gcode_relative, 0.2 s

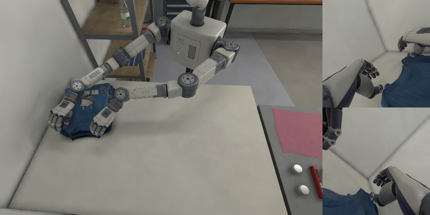R 906 -277 902, 70 14 -70, 64 32 70, 27, tips 15 26 124, 21 68 125, 4 68 125, -12 68 122, -28 70 110. L 802 -124 897, 45 -22 -87, -89 -12 -43, 27, tips 15 -26 124, 21 -68 125, 4 -68 126, -13 -69 121, -28 -71 109. Base. Camera 891 363 1641, -43 -33 -84, -58 81 -2

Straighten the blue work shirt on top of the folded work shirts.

T1 G91 G1 X-0.7 Y-2.3 Z13.4 A-1.1 B1.6 C0.9 S26.7
T2 G91 G1 X-1.2 Y-0.3 Z13.1 A-0.9 B0.8 C0.0 S27.2
